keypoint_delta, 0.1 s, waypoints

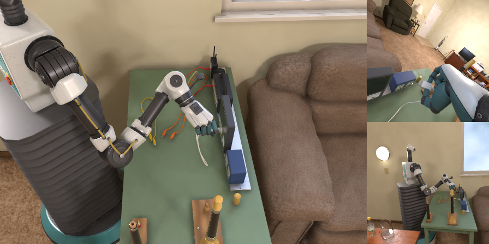R 99 947 753, 22 96 -17, 64 -27 -72, 7, tips 19 32 107, 18 63 108, 6 45 62, -11 44 56, -22 42 51. Base. Camera 1922, 1 76 65, 100 -1 0

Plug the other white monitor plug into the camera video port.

R481485505547488511531491516t500511494i502488494m500500501r500500500l500500500 B500500500
